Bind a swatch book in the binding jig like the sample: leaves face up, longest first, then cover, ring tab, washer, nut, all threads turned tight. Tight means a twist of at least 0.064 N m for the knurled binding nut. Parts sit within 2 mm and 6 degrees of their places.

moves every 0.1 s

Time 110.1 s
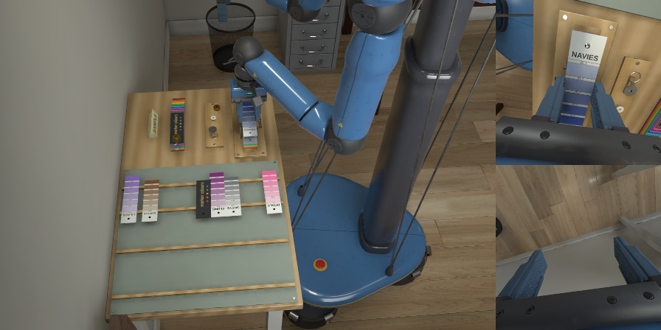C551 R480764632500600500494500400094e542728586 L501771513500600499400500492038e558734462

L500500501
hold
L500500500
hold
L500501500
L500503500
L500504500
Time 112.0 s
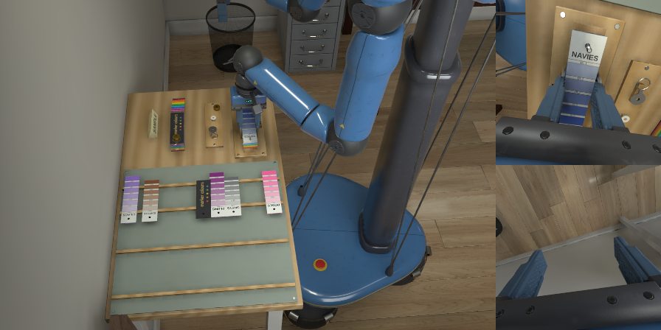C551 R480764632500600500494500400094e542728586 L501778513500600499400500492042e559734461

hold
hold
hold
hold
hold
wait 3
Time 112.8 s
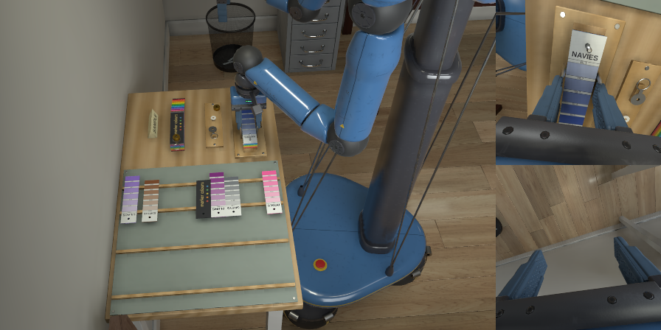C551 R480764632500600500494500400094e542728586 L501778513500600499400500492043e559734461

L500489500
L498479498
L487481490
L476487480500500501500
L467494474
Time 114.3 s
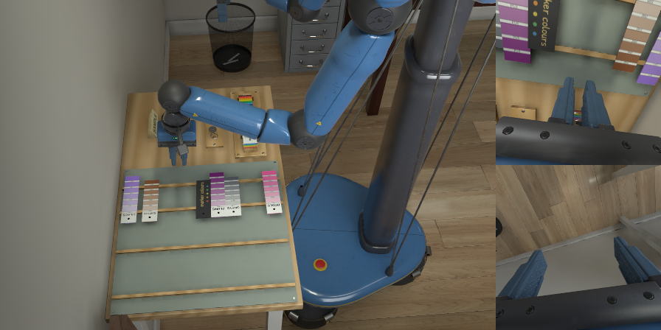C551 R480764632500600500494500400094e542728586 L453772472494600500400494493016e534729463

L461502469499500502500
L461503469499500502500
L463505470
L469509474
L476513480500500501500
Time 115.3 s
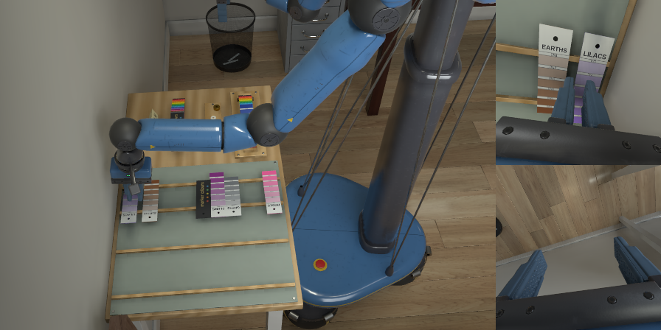C551 R480764632500600500494500400094e542728586 L428780451492600499401492493016e512719456

hold
L499505501
L498510501
L499510500
L500507500
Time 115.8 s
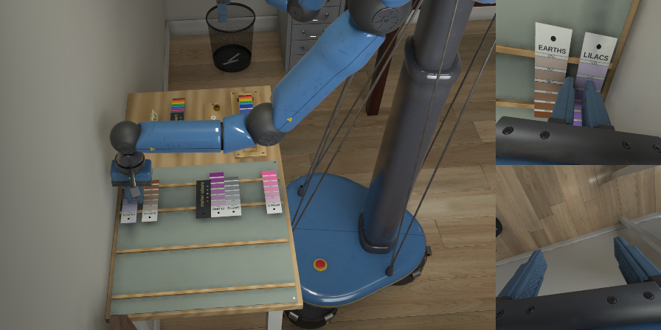C551 R480764632500600500494500400094e542728587 L427783451492600499401492493016e512719456

L500504500
L500502500
L502502500
L504502500
L507502500
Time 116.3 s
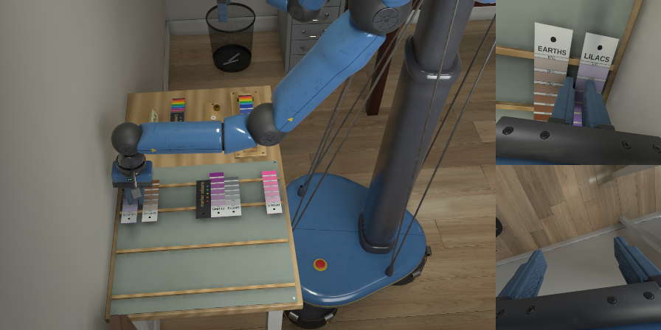C551 R480764632500600500494500400094e542728586 L428784452491600499401491493016e512719456

L509502501
L510502501
L510502500
L508502500
L505502500
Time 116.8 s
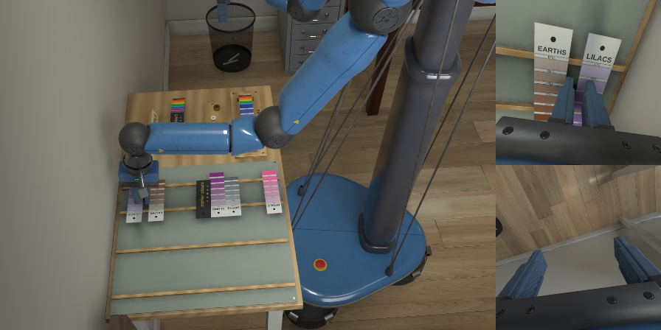C551 R480764632500600500494500400094e542728586 L431784452491600499401491493016e516722457

L503501500
L502500500
L501497500
L501493500
L499493500500500499500
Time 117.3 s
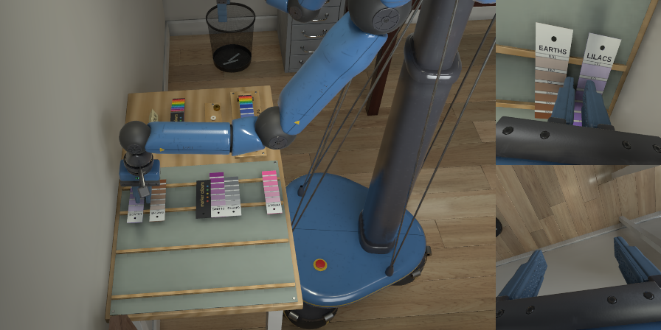C551 R480764632500600500494500400094e542728586 L432783452492600499401492493016e517722457

L498495500500500497527
L493496500500500496500
L489497499500500495500
L491499499500500496500
L495499499500500497500
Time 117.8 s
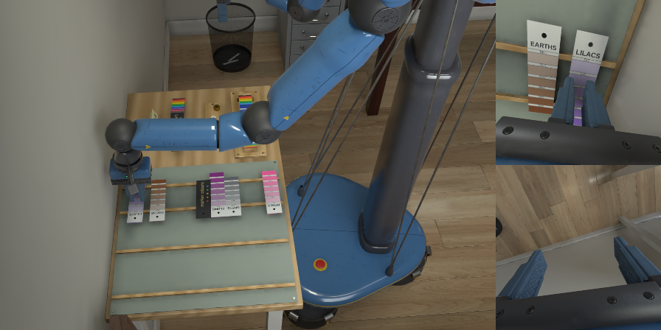C551 R480764632500600500494500400094e542728587 L428781452499600500400499493016e509717456

hold
L500499500
hold
hold
hold
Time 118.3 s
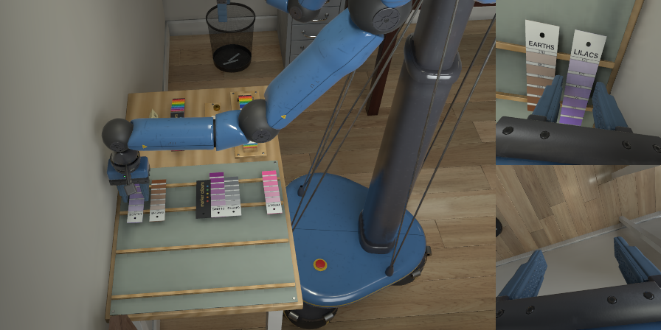C551 R480764632500600500494500400094e542728586 L428781452500600500400500493043e508716456

hold
L499503500500501500500
L498506500
L499506500
L500505500
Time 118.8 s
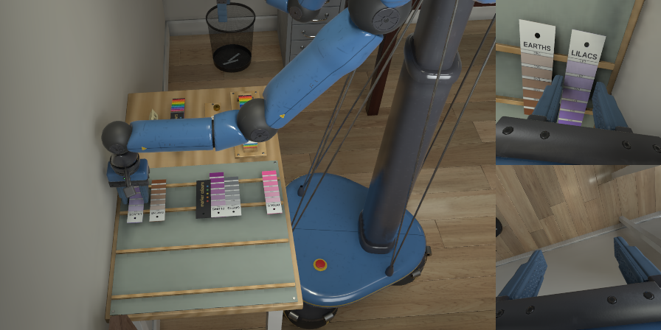C551 R480764632500600500494500400094e542728587 L428783452500600500400500494043e507715456

L500504500
L500503499
hold
hold
L500499500500500500491
hold
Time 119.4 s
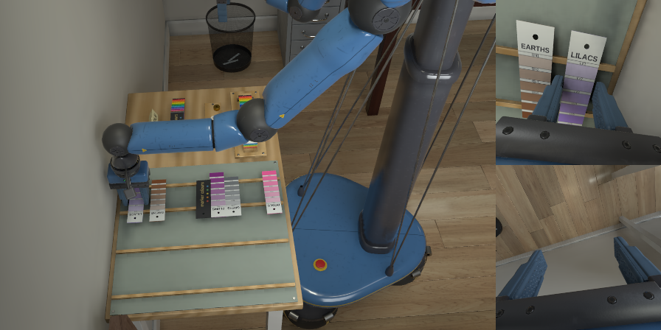C551 R480764632500600500494500400094e542728587 L427785451500600500400500494043e507715456

hold
hold
hold
hold
L501492501
L503483502
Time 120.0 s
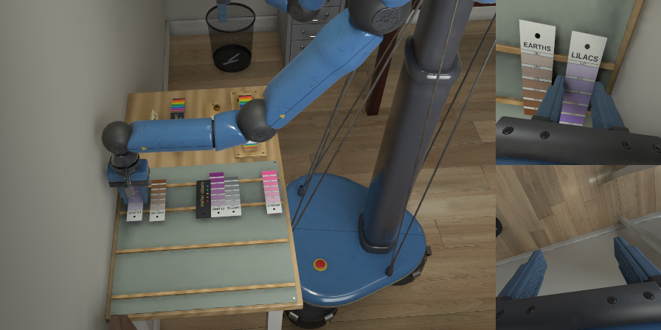C551 R480764632500600500494500400094e542728587 L428782452500600500400500494038e507716456

L509475507
L516471513
L526475521
L534482528
L539491531
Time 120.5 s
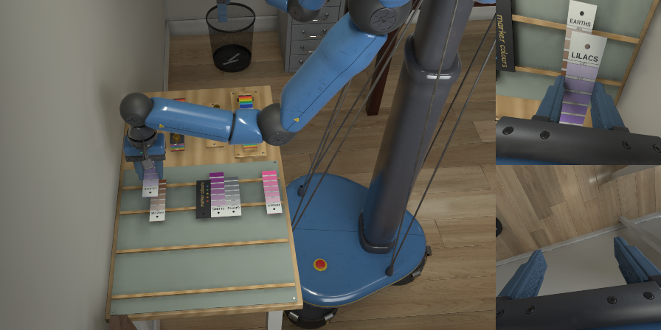C551 R480764632500600500494500400094e542728587 L440770462499600499400499494038e518723460

L541497532
L541500532
L540501532
L540501533
L541500533501499500500
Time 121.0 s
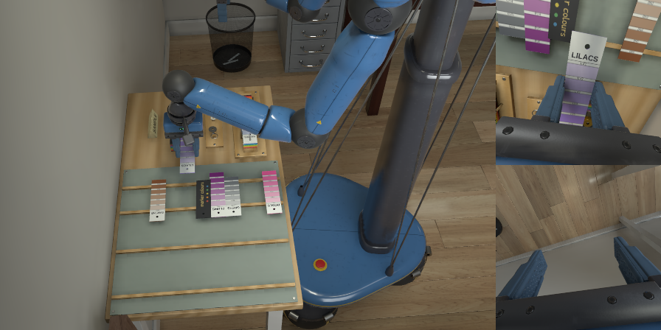C551 R480764632500600500494500400094e542728587 L463769481500600499400500494038e536730464

L541500533
L540501532
L540501532
L541500533
L541500533
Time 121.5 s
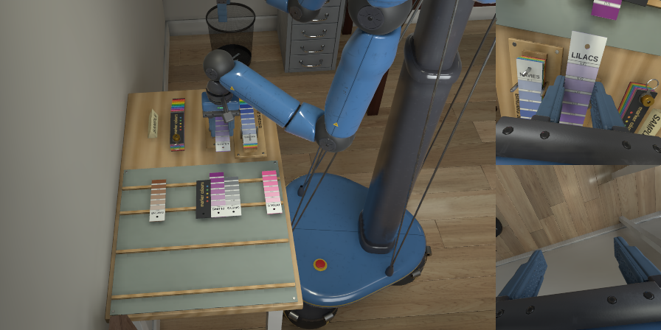C551 R480764632500600500494500400094e542728587 L485769499499600499400499493038e552733464

L539501531
L534502527
L527503522501499499500
L519503516
L511502510
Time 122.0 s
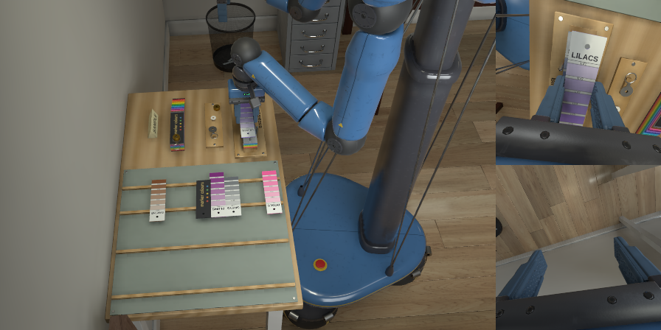C551 R480764632500600500494500400094e542728586 L500770512500600500400500492038e558734462

L505501504
L502501501
hold
hold
L500500500500501500500
L500502500
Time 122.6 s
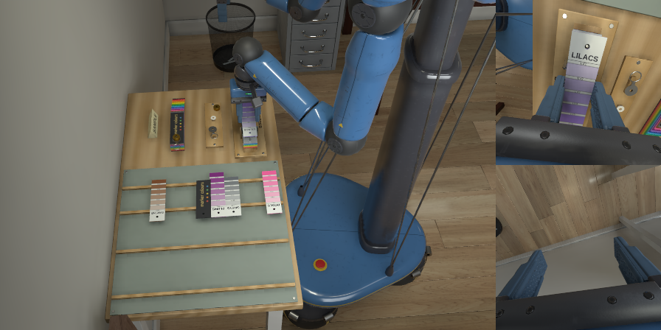C551 R480764632500600500494500400094e542728586 L501771513500600500400500493038e558734462

L500504500
L500505500
L500508500
L501511500
L501510500
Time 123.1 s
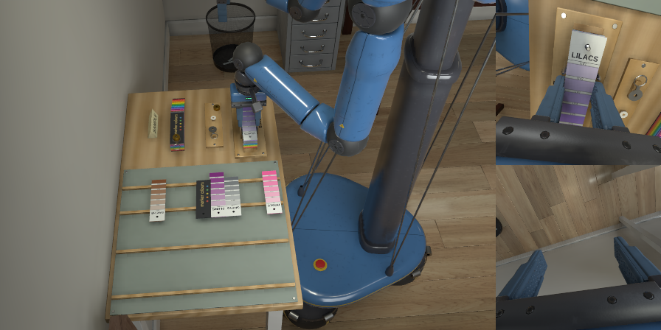C551 R480764632500600500494500400094e542728586 L501776513500600500400500493038e559734461

L500508500
hold
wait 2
L500500500
L500500500500500500510
L500500500500500500505
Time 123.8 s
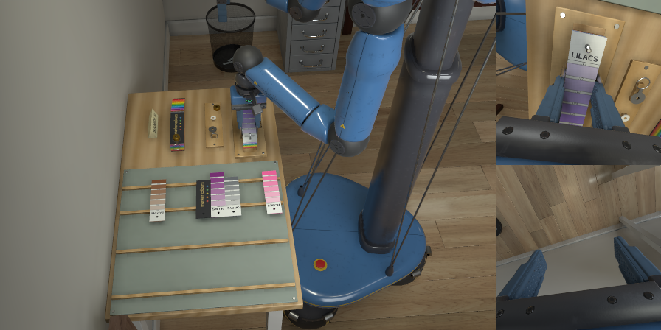C551 R480764632500600500494500400094e542728587 L501777513500600500400500493038e560734461

hold
hold
hold
hold
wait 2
L500489500
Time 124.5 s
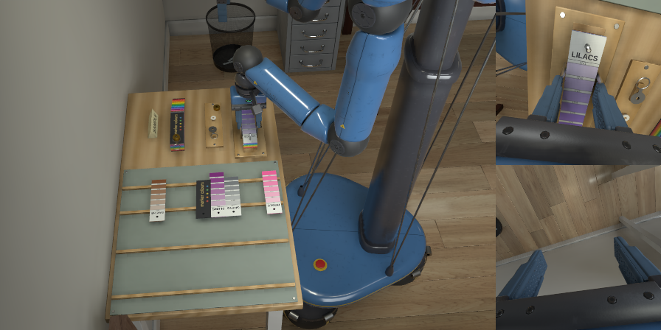C551 R480764632500600500494500400094e542728586 L501777513500600500400500493043e560734461

L499480497
L494482484
L489489470
L486497460
L484502456499500500503
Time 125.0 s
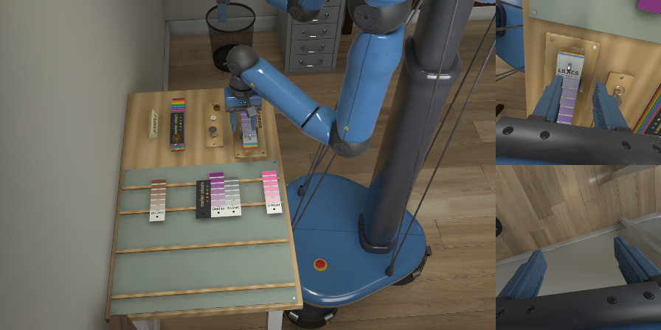C551 R480764632500600500494500400094e542728587 L496770501500600501400500493043e561734460

L483504454
L483504454
L483504455
L483504454499499500500
L483505454
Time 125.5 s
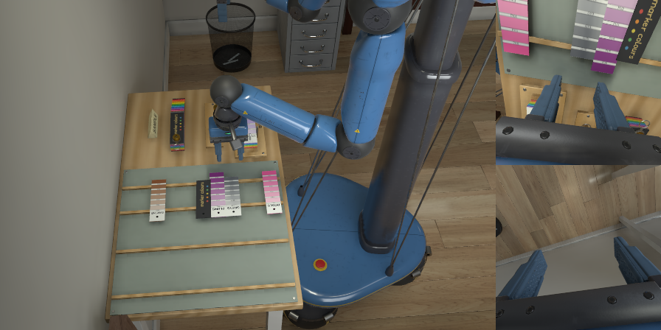C551 R480764632500600500494500400094e542728587 L487772475501600500400501492046e563734459

L483507456
L485511463
L489514471
L493514480
L496511488
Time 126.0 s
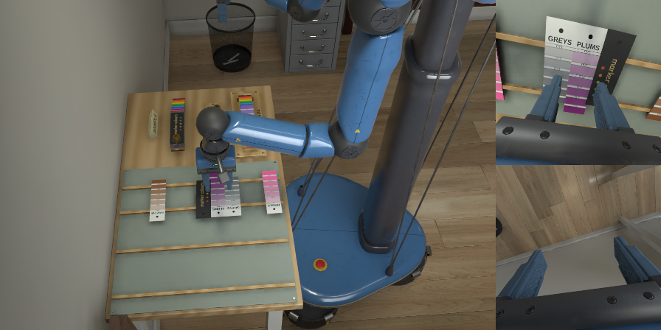C551 R480764632500600500494500400094e542728587 L481778457501600500400501492046e559734459

L498505495
L499501499
hold
hold
L500504500
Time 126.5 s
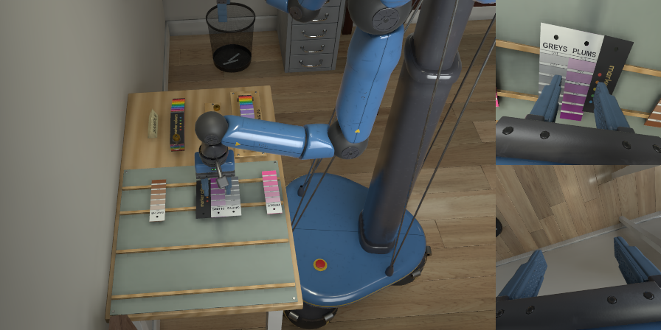C551 R480764632500600500494500400094e542728586 L480780455500600500400500492046e559734459

L500508500
L501509500
L501507500
L500505500
L500503500
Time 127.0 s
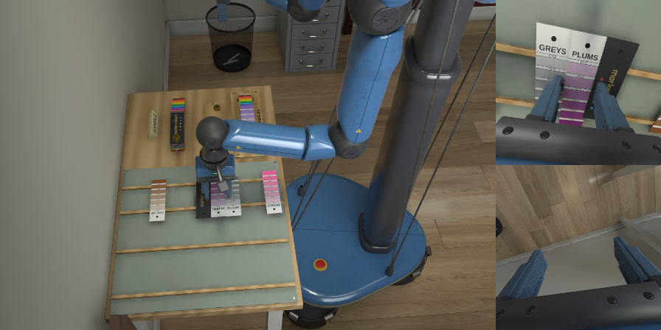C551 R480764632500600500494500400094e542728586 L480784455500600500400500492046e560734459

L500503500
L500503500500500500537
hold
hold
hold
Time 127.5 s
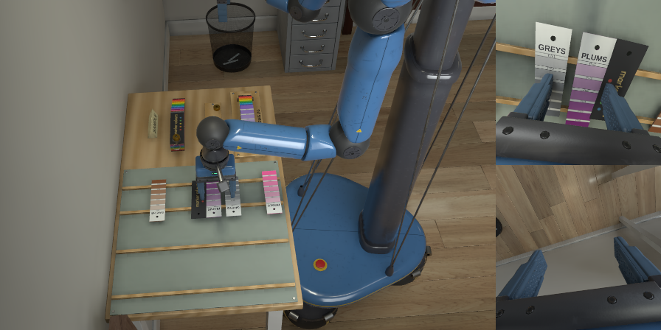C551 R480764632500600500494500400094e542728586 L480784456499600500400499492075e560734459

hold
hold
L501502499
L501498500
L501494500
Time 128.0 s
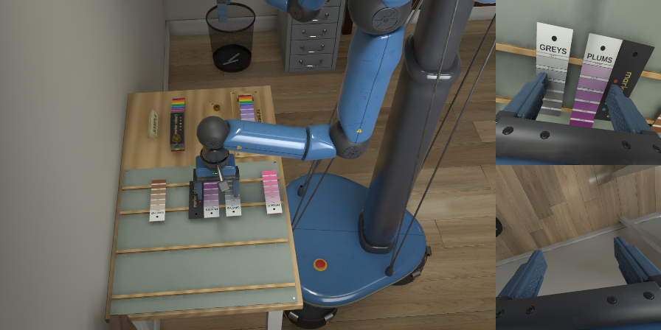C551 R480764632500600500494500400094e542728587 L480783456500600500400500492083e560734459

L499492500
L500493500
L500496500
hold
hold
L500499499500500500460
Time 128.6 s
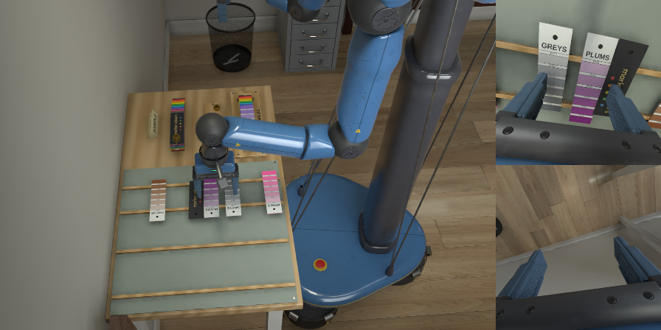C551 R480764632500600500494500400094e542728587 L480781456500600500400500492083e559734459

hold
L500500500
hold
hold
hold
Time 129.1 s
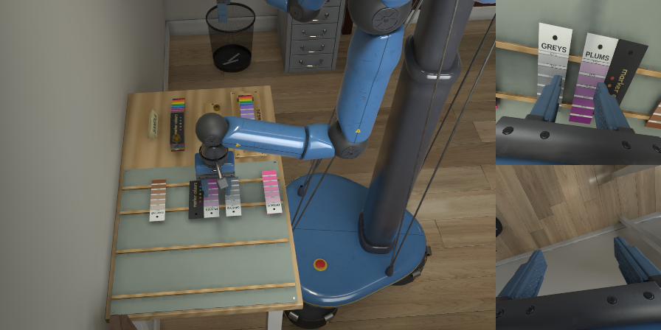C551 R480764632500600500494500400094e542728587 L480781455500600500400500492043e559734459

hold
hold
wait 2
L493500500500500500513
L484500499
L481501499
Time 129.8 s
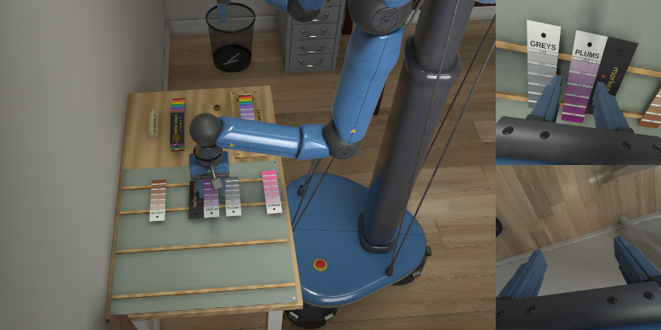C551 R480764632500600500494500400094e542728587 L476781455500600500400500492052e556734459

L482502499
L488504499
L495505499
L499505500
L500505500
